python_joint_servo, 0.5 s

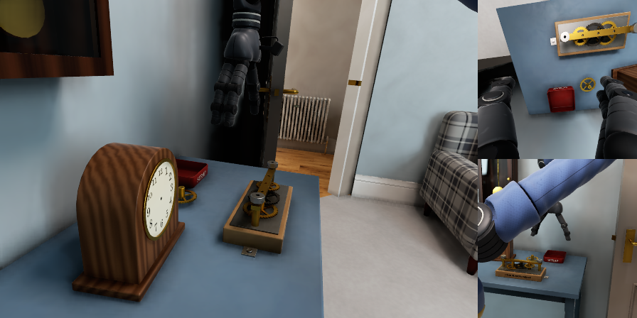R joints 133 38 -124 119 -70 26 76, 663 -208 195, 0 0 -100, 0 100 0, 152, tips 0 -92 177, 15 90 178, -15 90 178. Torso joints 540. Base. Camera 394 401 299, 38 -87 -32, -91 -42 7
arm.servo_j([2.314, 0.663, -2.157, 2.073, -1.222, 0.451, 1.319])
arm.gripper.move(0.152)
arm.move_thumb(0.000, -0.092, 0.177)
arm.move_index(0.015, 0.090, 0.178)
arm.move_middle(-0.015, 0.090, 0.178)
torso.move(0.540)
base.move(0.000, 0.000, 0.000)

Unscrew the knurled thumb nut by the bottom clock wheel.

arm.servo_j([2.319, 0.668, -2.155, 2.081, -1.223, 0.451, 1.323])
base.move(-0.027, 0.000, 0.000)
